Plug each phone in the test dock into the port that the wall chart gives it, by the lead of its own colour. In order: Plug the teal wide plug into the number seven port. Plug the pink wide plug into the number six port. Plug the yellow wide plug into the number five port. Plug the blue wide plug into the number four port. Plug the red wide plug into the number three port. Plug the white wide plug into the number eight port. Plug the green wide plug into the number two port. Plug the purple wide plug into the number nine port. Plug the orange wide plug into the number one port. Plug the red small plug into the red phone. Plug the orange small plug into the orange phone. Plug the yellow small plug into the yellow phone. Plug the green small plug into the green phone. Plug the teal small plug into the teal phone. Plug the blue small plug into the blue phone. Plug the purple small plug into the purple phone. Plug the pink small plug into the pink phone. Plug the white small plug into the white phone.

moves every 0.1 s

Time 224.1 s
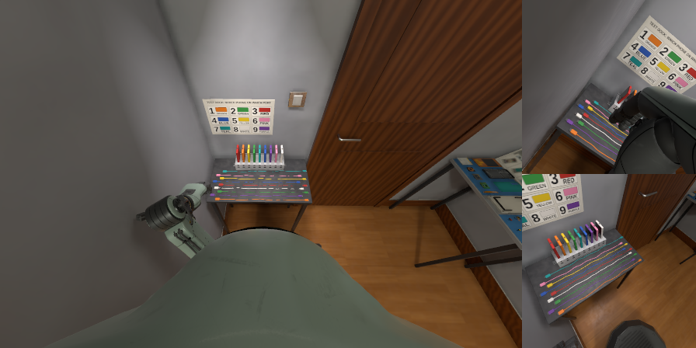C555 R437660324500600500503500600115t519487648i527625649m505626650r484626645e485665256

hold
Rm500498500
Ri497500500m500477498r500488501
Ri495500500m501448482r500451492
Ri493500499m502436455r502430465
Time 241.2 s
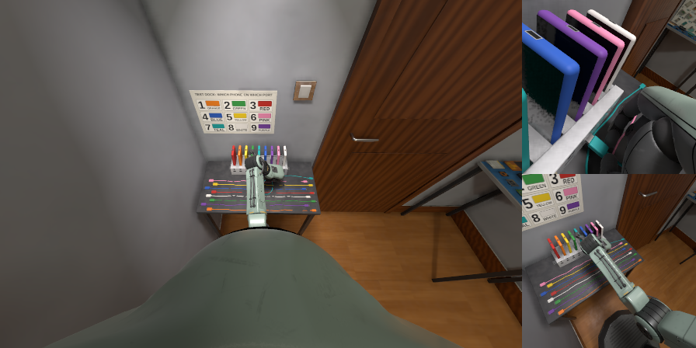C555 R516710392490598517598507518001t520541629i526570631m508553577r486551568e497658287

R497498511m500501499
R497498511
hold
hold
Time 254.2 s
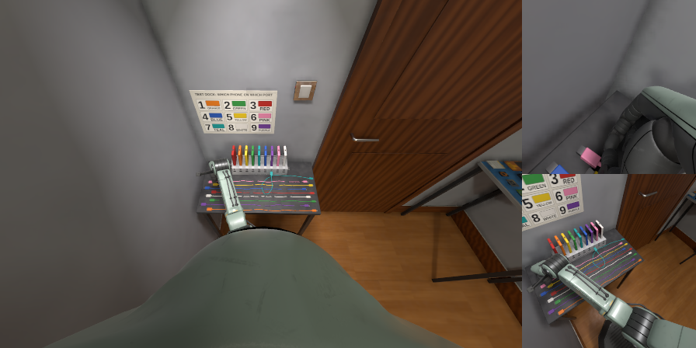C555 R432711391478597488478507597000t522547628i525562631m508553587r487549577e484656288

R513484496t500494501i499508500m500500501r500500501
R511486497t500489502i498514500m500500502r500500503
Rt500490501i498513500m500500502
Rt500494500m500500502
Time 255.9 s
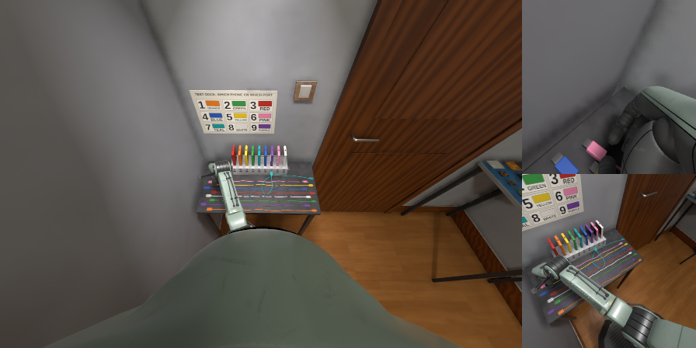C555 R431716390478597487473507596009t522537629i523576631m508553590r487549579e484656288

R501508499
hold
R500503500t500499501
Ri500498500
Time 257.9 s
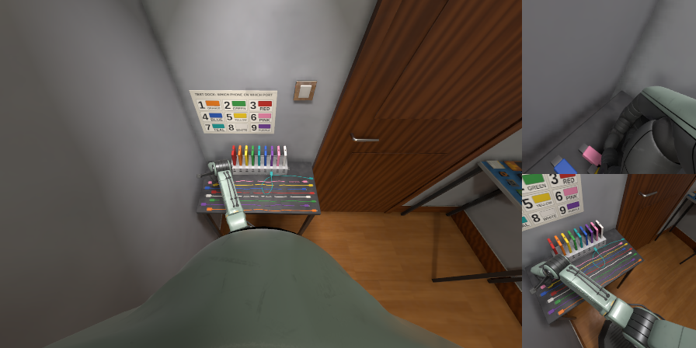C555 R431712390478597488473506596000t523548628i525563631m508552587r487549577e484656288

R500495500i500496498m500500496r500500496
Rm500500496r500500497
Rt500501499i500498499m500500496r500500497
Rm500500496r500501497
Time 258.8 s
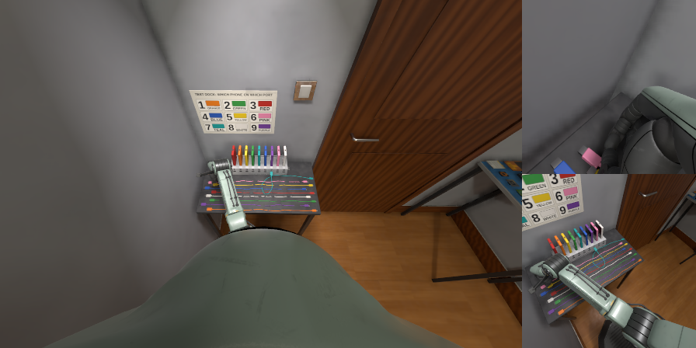C555 R431711390478597487473506596000t522547628i525563630m508553582r487550572e484656288

R500500500r500500501
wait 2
R508492498t500500499i500500499m500500501
R515484497t500495500i499506500m500500503r500499503
R512488498t500490501i499512500m500500506r500499506
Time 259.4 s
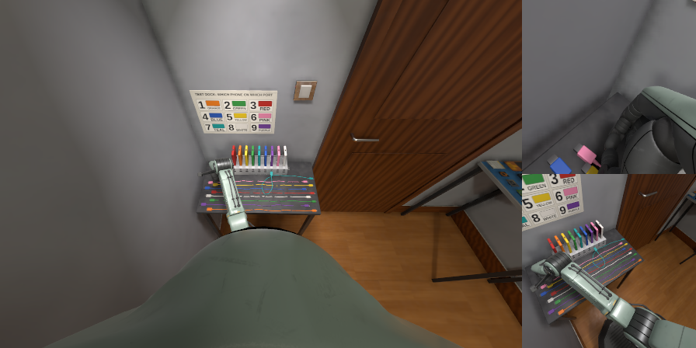C555 R434708389478597488473506596000t522546628i525564630m508553583r487549574e486657286

Rt500489501i498513500m500500506r500499506
Rm500499504
Ri499504500m500500502
R499501500t500500501i500500501
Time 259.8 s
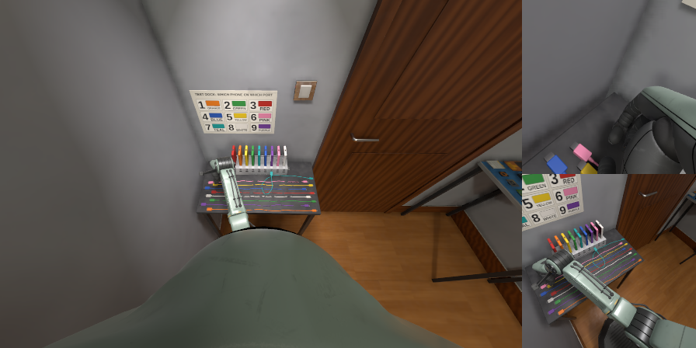C555 R435707389478597487473506596010t522536628i523577630m508552589r487548580e486657286

R493507499t500501500
R488515499i500499500
R489517499
R493515500
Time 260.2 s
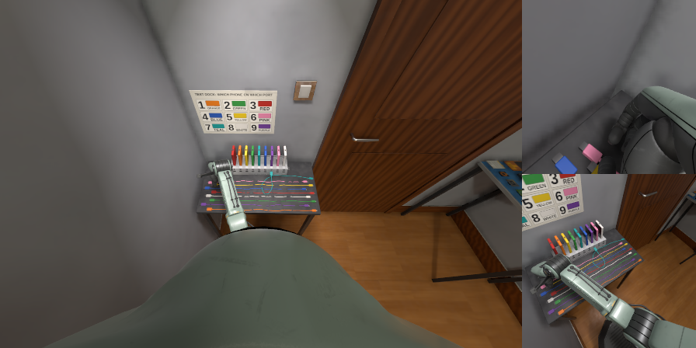C555 R431712388479597487473507596009t522537629i523577631m508552589r487548580e484656287

R497514500
R500512500
R501507500
hold
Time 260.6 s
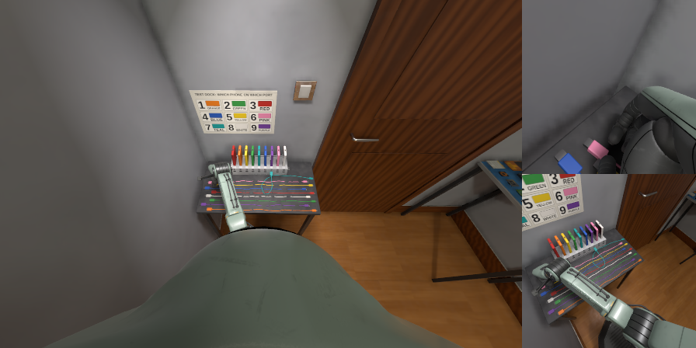C555 R430716389478597487473506596008t523537628i523577630m508552589r487548580e484656287

hold
Ri500499500
R500503499t499503501i500496500
hold
Ri501496500
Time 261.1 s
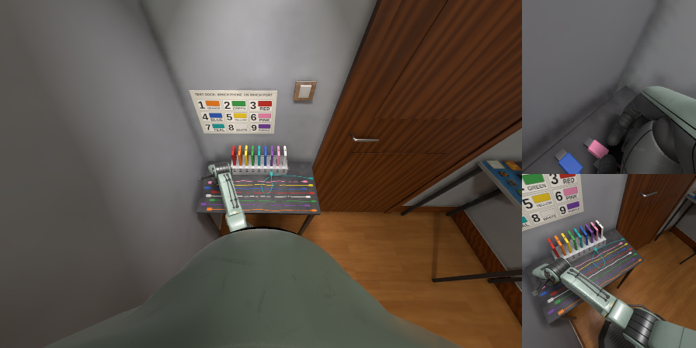C555 R430716389478597488473506596005t522539628i524574631m508552589r487548580e484656287

Rt500502501i501496500
Ri500496500
Rt500501501i500496500
Rt500502501i500496500
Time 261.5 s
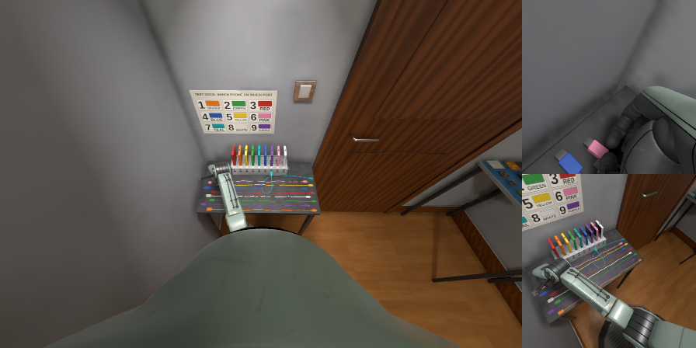C555 R430716389478597488473506596000t523541627i524569631m508552589r487548580e484656287

Rt500502501i501496500
Rt500503501i501495500
Ri500501500
Rt499503501
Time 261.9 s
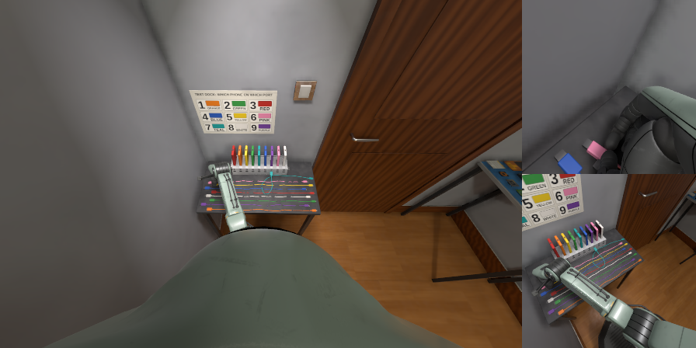C555 R430716389478597488473506596000t523544628i525566632m508552589r487548580e484656287

R500503499t499503501
R500500499t500503501
R500496499t500503501
R500492500t500500501
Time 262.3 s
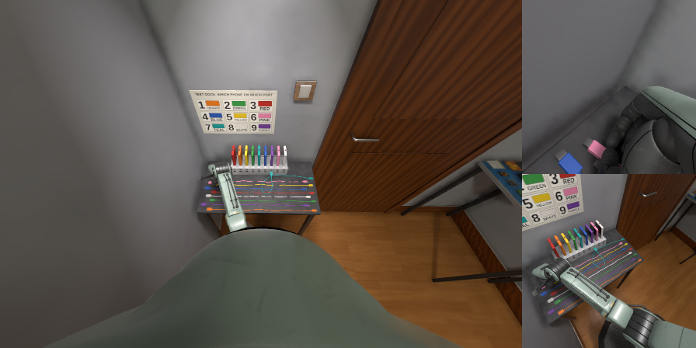C555 R430716388478597487473507596000t523548628i525568631m508552589r487548580e484656287

R500490500t500500499i501496498m500500499r500500499
R500490500t500502499i501495498m500500496r500500496
R500492500t500502498
R500495500t500502499m500500496r500500496
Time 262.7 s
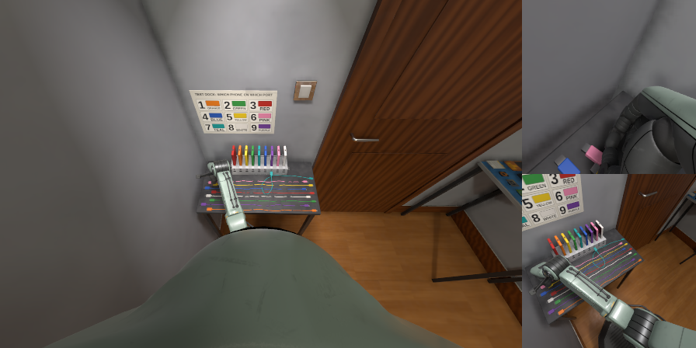C555 R430712389478597488473506596000t523549628i525565630m508552586r487548576e484656287

Rt500502499i500498499m500500496r500500497
Rm500500496r500500497
Rt500501500i500499500m500500496r500501497
R501499501t500501500
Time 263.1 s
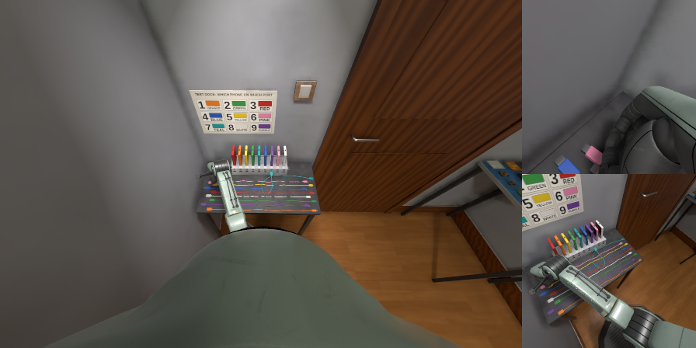C555 R430711388478597487473506596000t522549628i525565630m508552581r487549573e484656287

R504495500t500497500i500503500m500500501r500500501
R508492499t500491501i499508500m500500506r500499505
R510490498t500488501i498511501m500500508r500499507
R510491498t500490501i498509501m500500507r500500506
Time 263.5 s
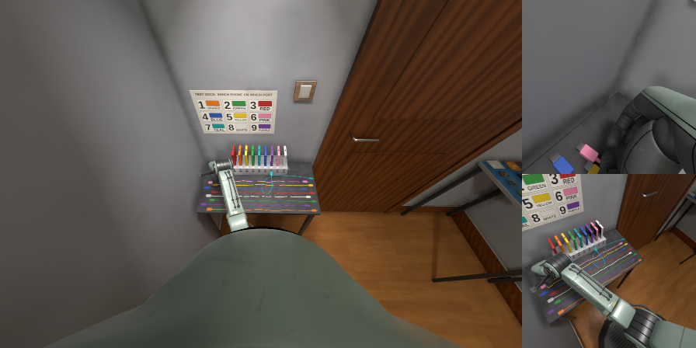C555 R433708388478597488473506596002t522541629i524572630m508552586r487548577e485657286

R506494499t500494500m500500503
R502498500499500500500m500500502
R500500500
hold
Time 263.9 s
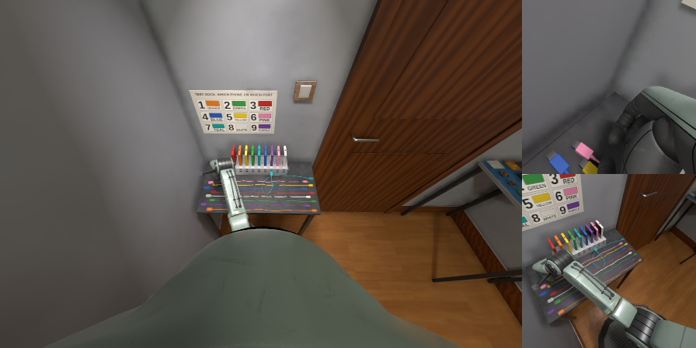C555 R435707388478597487473507596010t522536629i523577631m508552590r487549580e486657286

hold
hold
R493508501500498500500t500501500i500499500
R486516503500497500500
R488517503
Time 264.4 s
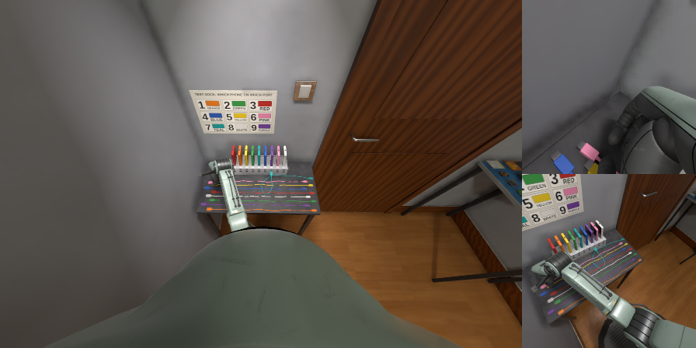C555 R432710388479597486471507595009t522536629i523576631m508552590r487549580e484656287

R494515502501499500500
R498514500
R500513499
R500508500500500500500
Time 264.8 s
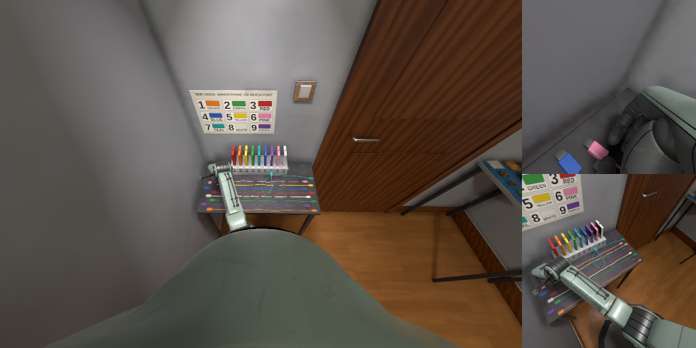C555 R430716389479597487470507595008t522537628i523576631m508552590r487549580e484656288

hold
Rt500501501i501496500
Rt500503501i501495500
Ri501494500
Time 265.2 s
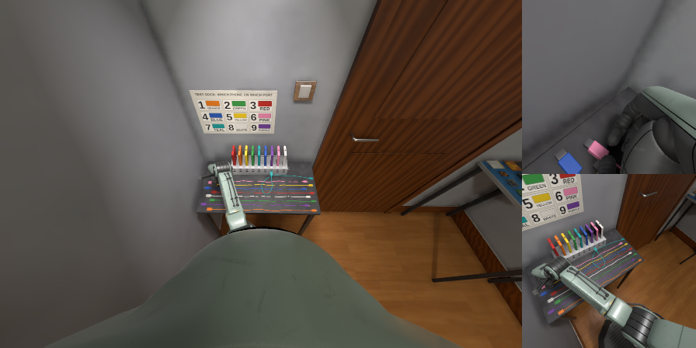C555 R430716389479597486470507595006t523538627i524573631m508552590r487549580e484656289

Ri500494499
Rt499502501i500495500
Ri500495500
Rt499502501i500495500
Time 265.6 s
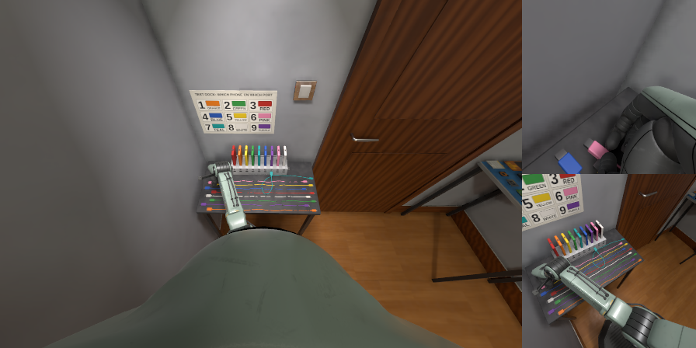C555 R430716389479597486470507595000t523541627i525567631m508552590r487549580e484656289

Rt500503502i501496500
Ri500500499
Rt499504501
R500502499t499504501
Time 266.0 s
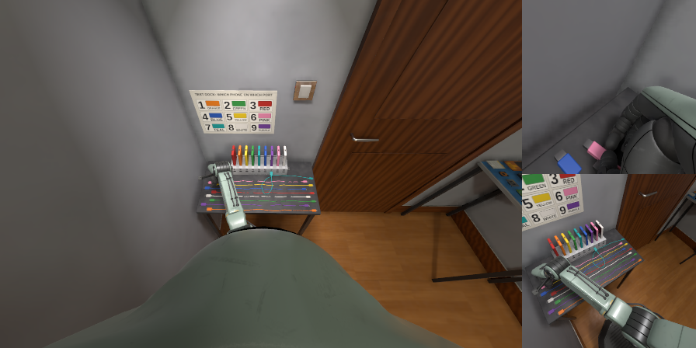C555 R430716389479597486470507595000t523545628i525566631m508552590r487549580e484656289

R500498499t499503501
R500494499t500503501
R500491499t500499500
R501491500t501502499i501497499m500500498r500500498
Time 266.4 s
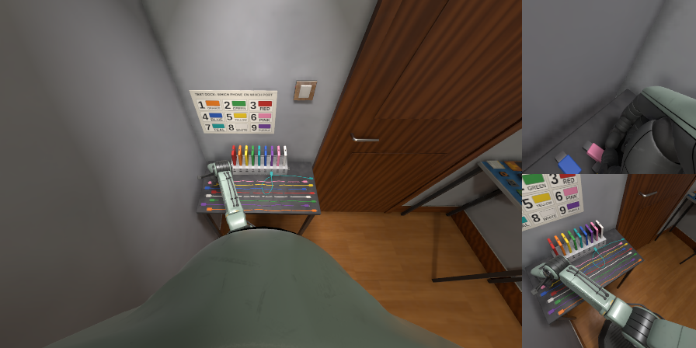C555 R430714389479597486470507595000t522548629i525566631m508552590r487549580e484656288

R501491500t501503498i501496498m500499496r500500496
R500493500
R500497500i500497499m500500496r500500496
Rt500502499m500500496r500500497
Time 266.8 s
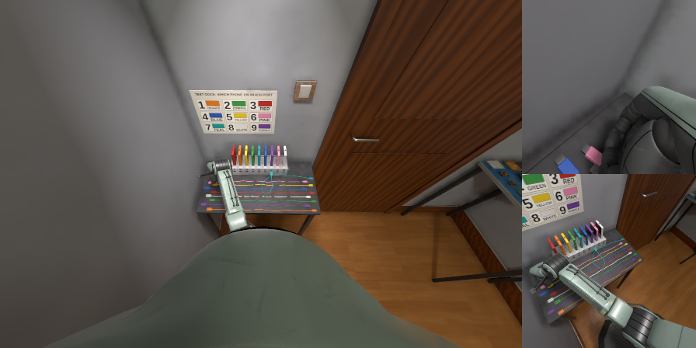C555 R430711389479597486470507595000t523549628i525564630m508552586r487549576e484656288

Rt500501500i500499500m500500496r500500497
Rm500500497r500501497
R502497500t500500499i500501500r500501499
R507493499t500495500i499505500m500500503r500500503
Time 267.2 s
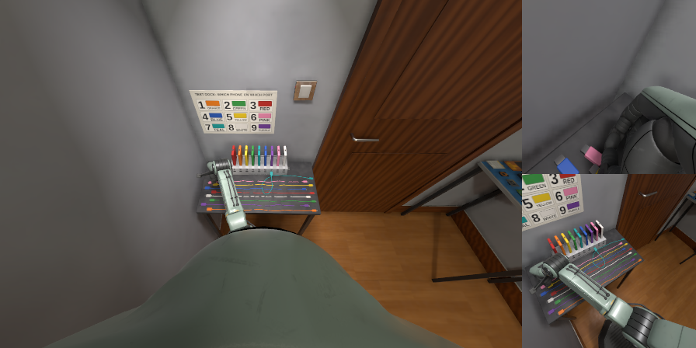C555 R431711389479597486470507595000t522548628i525564630m508552582r487549572e484656288

R510491499t500489501i499511501m500499504r500499507
R511490499t500488501i499511500m500498505r500499507
R508492499i499508500m500500503
Rm499502504
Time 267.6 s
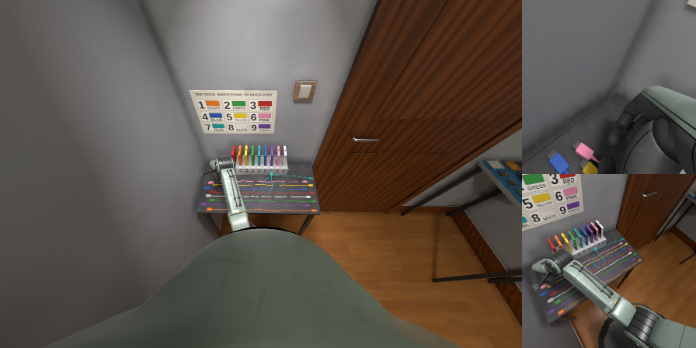C555 R435707388479597487470507595008t522537629i524576630m508550587r487548579e486657287

R501500500
hold
hold
R492508501500498500500t500502499i500499500
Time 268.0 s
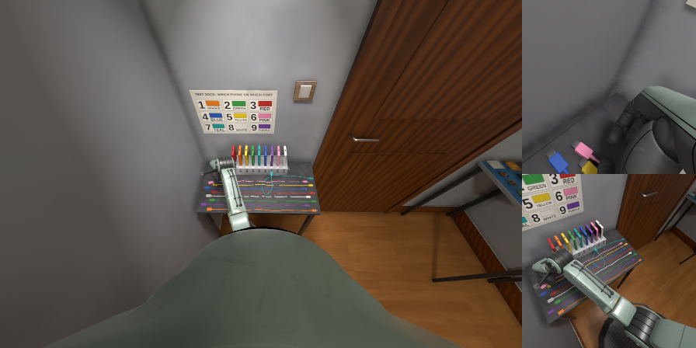C555 R435707388479597486470507595010t522535629i523577630m508553589r487548580e486657287

R486516501500497500500t500504499i500497499m500500498r500500498
R487517501500498500500t500501500i500499500m501500500r499500500
R492515501t500502499i500498499m500500499r500500498
R497514500t500498500i500500501m500500502r500500501
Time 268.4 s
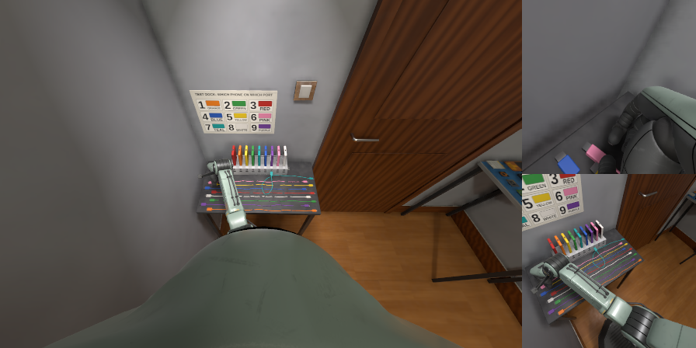C555 R430714389480597485467507594007t522538628i524576630m508552588r486548579e484655289

R500512500m500500501
R501507500
R501504500500499500500
hold
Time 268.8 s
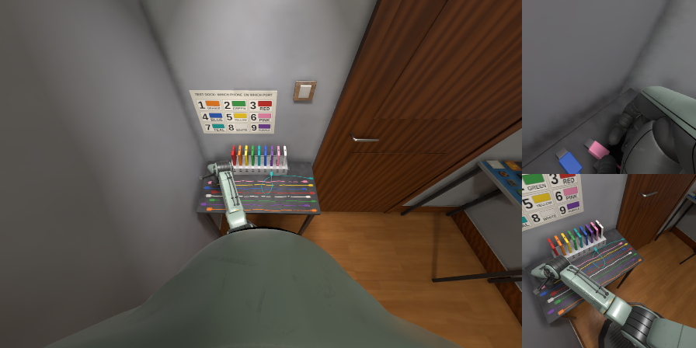C555 R430716389479597485466507594008t523537627i524576631m508552589r487548580e484655290

Rt499500502i500498500
Rt499504502i501494500
hold
Rt499503501i501494499
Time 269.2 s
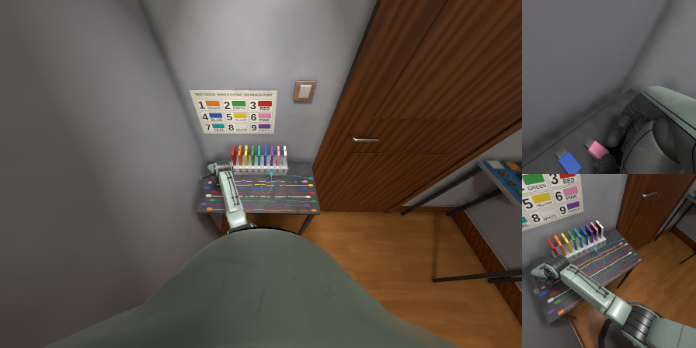C555 R430716389479597485466507594003t523540628i524571631m508552589r487548580e484655290

Ri500494500
Rt499501501i500495500
Rt499502501i500495500
Rt499503501i500496499
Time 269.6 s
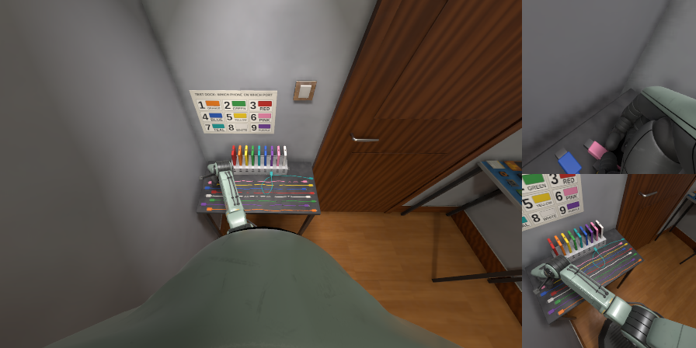C555 R430716389479597485466507594000t523542628i525566631m508552589r487548580e484655290

Rt499503501i500499499
Rt500504501i500500499
R500503498
R500499499t500503501
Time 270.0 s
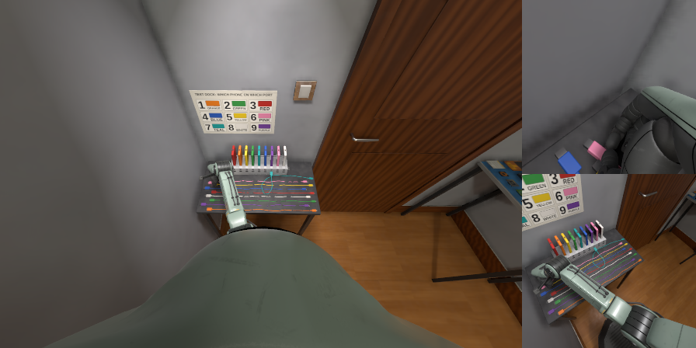C555 R430716389479597485466507594000t522546628i525566631m508552589r487548580e484655289

R500495499t500503501
R500492500t500503501
R500491500t500500499i500498499
R500491500t501502498i501495498m500500497r500500497
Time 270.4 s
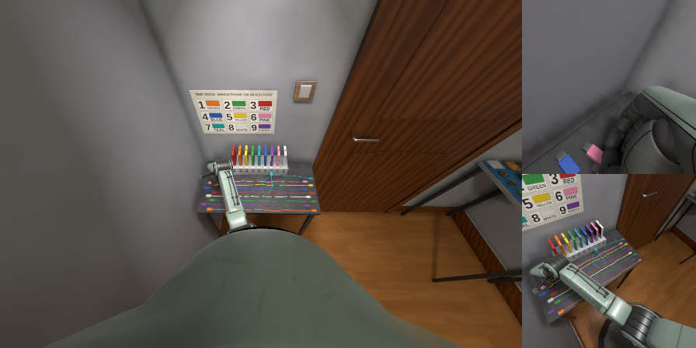C555 R430713389479597485466507594000t522549629i525566631m508552589r487548580e484655289

R500492500t500502498m500499496r500500496
R500495500m500500496
R500498500m500500496r500500497
Rt500501500i500499500m500500496r500500497
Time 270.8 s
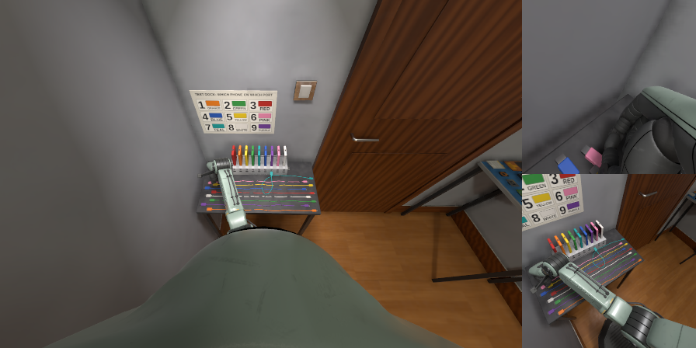C555 R430711389479597485466507594000t522548628i525563630m508552585r487548575e484655289

Rm500500496r500501497
R501499500
R505496500t500498500i500502500m500500501r500500501
R510492499t500492501i499509500m500500503r500499505
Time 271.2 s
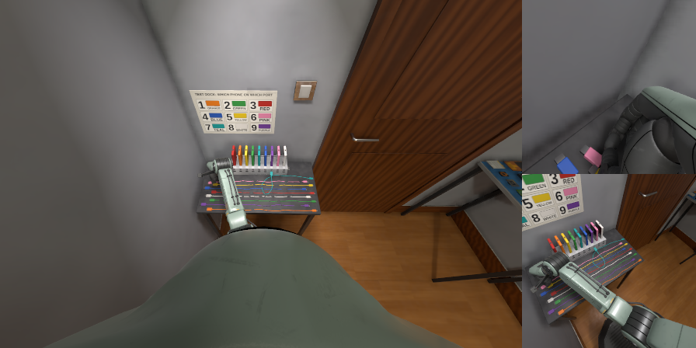C555 R431710389479597485466507594000t522548628i525564631m508552581r487549573e484655289

R512490499t500488501i498512500m500498505r500499507
R510490499i498511500m500498505
R506494500t500494500m500501505
Ri500502500
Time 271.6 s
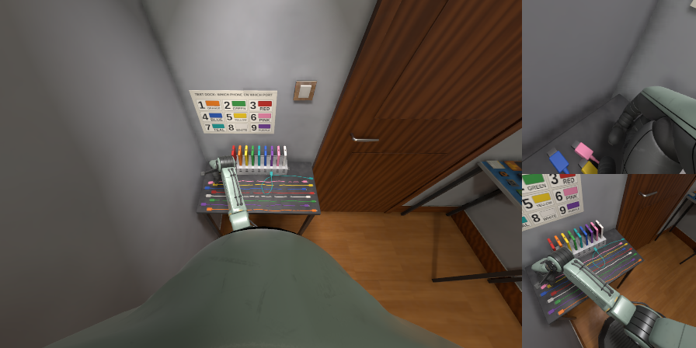C555 R435707389479597486466507594008t522536629i523577631m508551587r487548580e486656288

hold
hold
R492507500t500501500
R485515500500499500500i500499500
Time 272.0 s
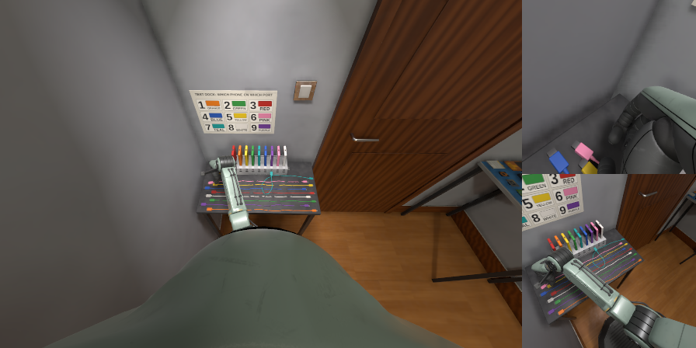C555 R434708389479597485466507594010t522536629i524577631m508553589r487548580e485656288

R486517500
R492516500501499500500
R497515500
R500513500500500500500
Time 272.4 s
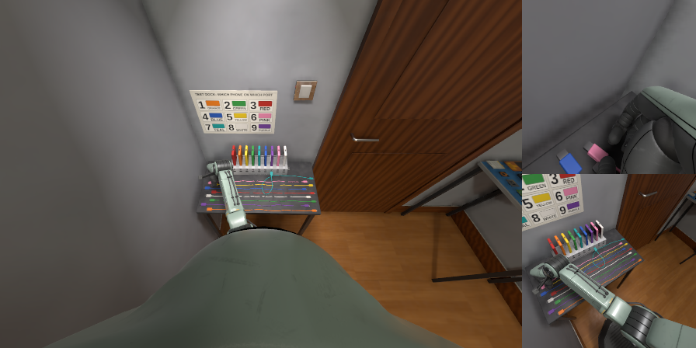C555 R430715389480597485464507593009t522536629i524577631m508553589r487548580e484655289

R500507500
hold
R500504499t499499500
Rt499499501i500498500
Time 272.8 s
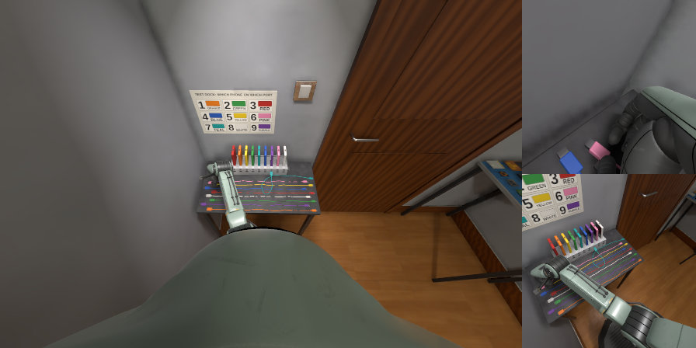C555 R429716389480597485464507593008t523537628i524577631m508553589r487548580e484655290

Rt500503501i501495500
hold
Ri501495500
Ri500495500
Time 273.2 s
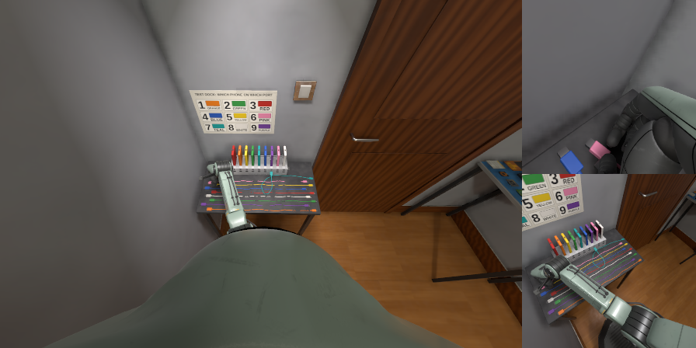C555 R429716389480597485464507593003t523540628i525571631m508553589r487548580e483655290

Rt499501501i500495500
Rt499501501i500495500
Rt499502501i500495500
Rt499503502i500500499
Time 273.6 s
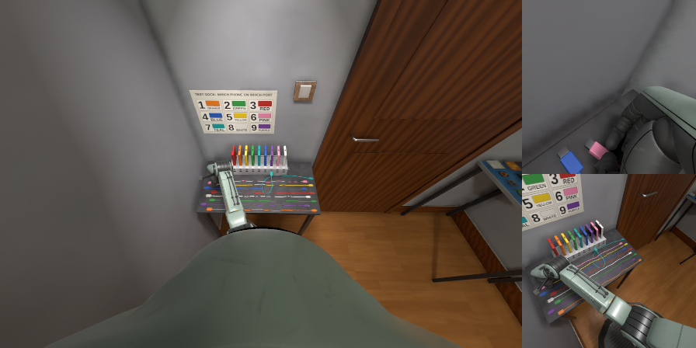C555 R429716389480597485465507593000t523541627i525566631m508553589r487548580e484655290

Rt500503501i500500499
Rt500503501
Rt500503501
Rt500503501
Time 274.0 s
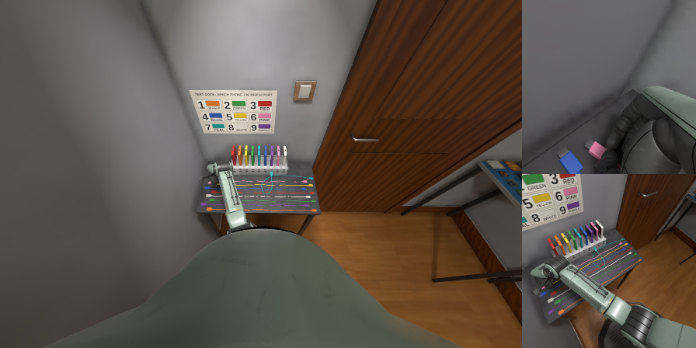C555 R429716389480597485465507593000t523545628i525567631m508553589r487548580e484655290

Rt500503501
hold
Rt500502501
Rt500502501
Rt500499501
Ri500498499m500500499r500500499
Rt500499500i501496498m500500496r500500496
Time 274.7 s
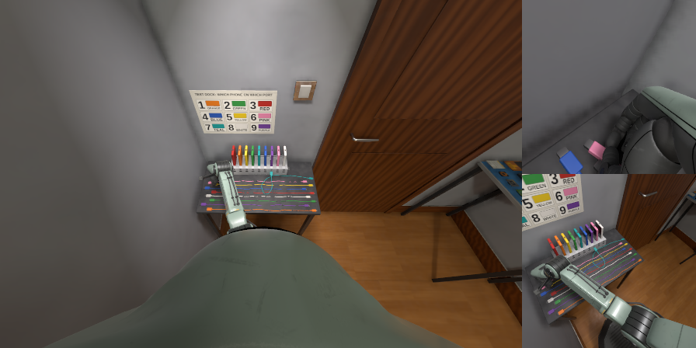C555 R430716389480597485465507593000t522549627i525567631m508553589r487548580e484655290

R500502499
R500499499m500500496r500500496
R500495499t500501501m500500496r500500497
R500492500t500501500m500500496r500500497
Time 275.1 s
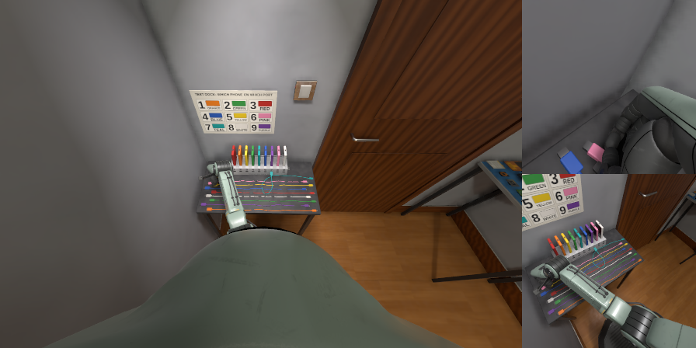C555 R430716389480597485465507593000t522548627i525565630m508553584r487548575e484655289

R500490500i500498499m500500496r500500497
R500490500m500500496r500501497
R500492500
R500495500t500502500m500501498r500501498
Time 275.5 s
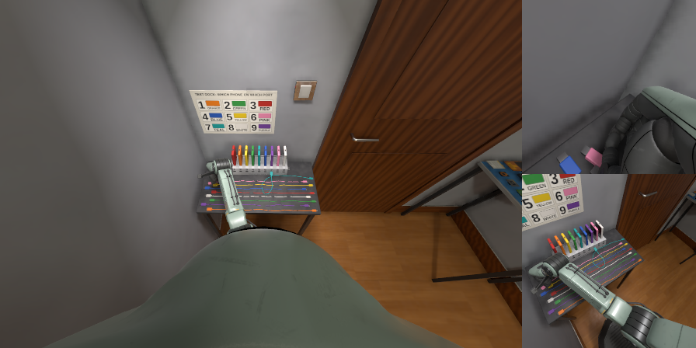C555 R430712389480597485465507593000t522549627i525564630m508553579r487549571e484655289

Rr500501498
Rt500500501i500499500r500502499
Rm500499502r500501501
R501499500m500500502r500500502
R506496500t500497500i500502500m500499503r500499504
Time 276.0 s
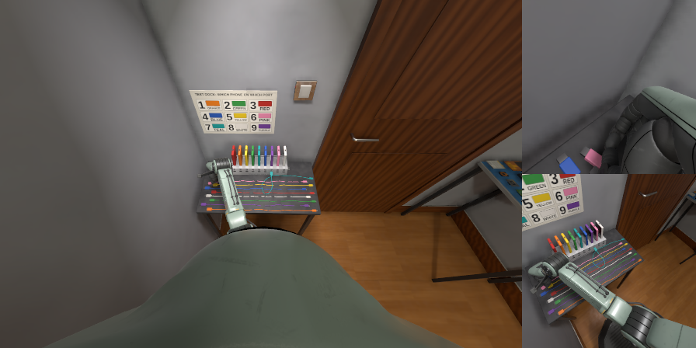C555 R430711389480597485465507593000t522548628i525565630m508553579r487551571e484655289

R510492500t500492500i499508500m499499506r500499506
R512490500t500488502i499511500m499500506r500498508
R511491499t500490501i499510500m500501505r500499506
R506494499t500494500m500500503
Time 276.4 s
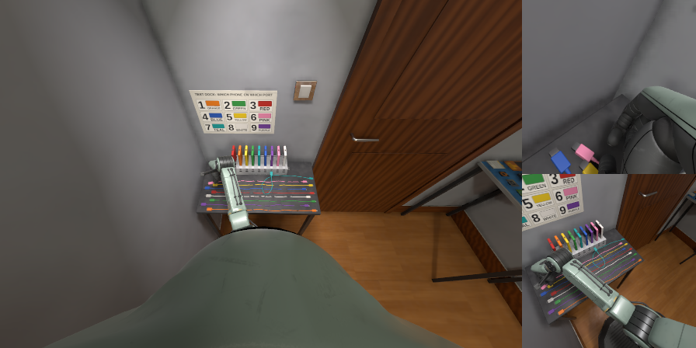C555 R434707388480597485465507593007t522538629i524575630m508553586r487548579e486656288

R502498500m500500503r500500501
Rm500500503
Rm500500502
R501500501t500502500i500498500
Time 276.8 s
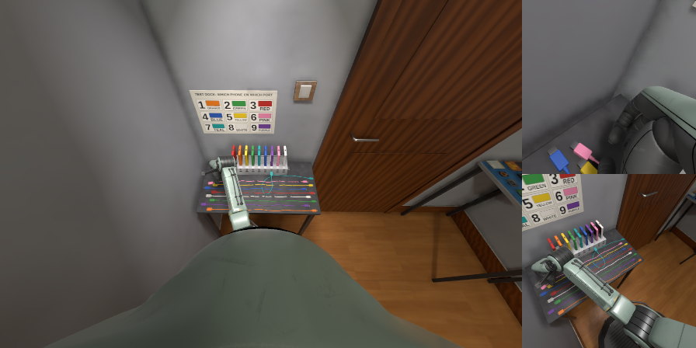C555 R435707388480597485465507593010t522536629i524577630m508553589r487548580e486656288

R507505502502500497500t500501500i499500500
R513511503504501493500t500502499i500498499m500500499r500500499
R514514502504502492500t500500501i500499500m500500501r499500500
R513514502504502493500t500501500m500500501r500500501
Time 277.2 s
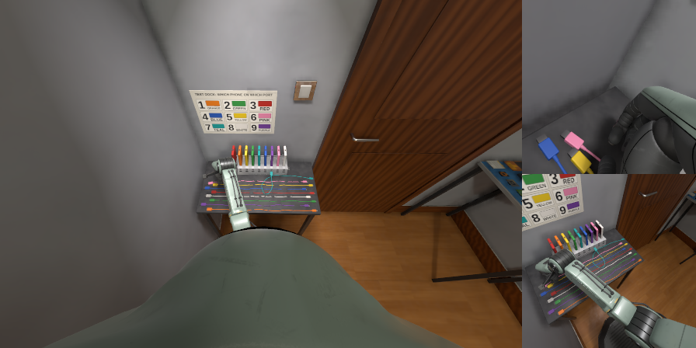C555 R440711390487599489466506594008t522537628i524576630m508553589r487548579e486657287

R509514501i500498500m500500499r500500499
R505513501501500498500t500503499i500497499m500499496r500500496
R502512501t500501500i500498500m499500500r501500500
R500510500i500499500m500500501r500500501
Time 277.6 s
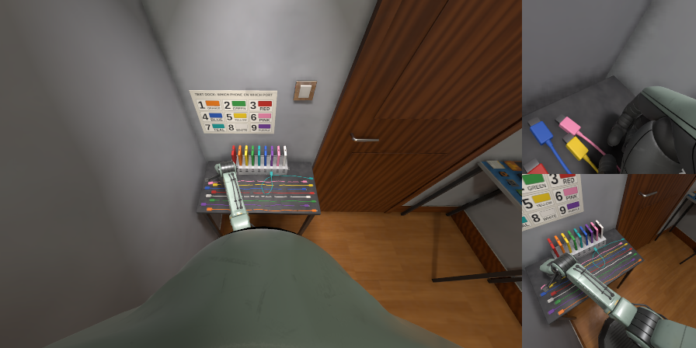C555 R443717390491599491467505594005t522539628i524573630m508552587r487548577e486657286

R500506499t500502499i500498499m500501499r500500499
R500502500t500501500i500500501m500500501r500500501
Ri500499500m500500501r500500501
Rt500502499i500498500m500500498r500500498
